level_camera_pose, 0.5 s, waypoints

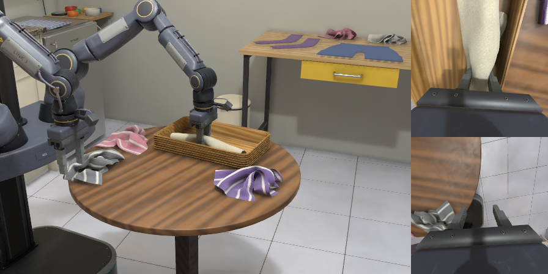R -360 599 1228, 0 100 0, -40 0 -91, 62. L -6 688 1581, 1 100 1, -49 1 -87, 34. Camera 731, 0 39 92, 100 0 0
R410650557500600500460500409062 L499672645501600501451501413034

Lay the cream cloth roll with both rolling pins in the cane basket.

L498672645500600500451500413024
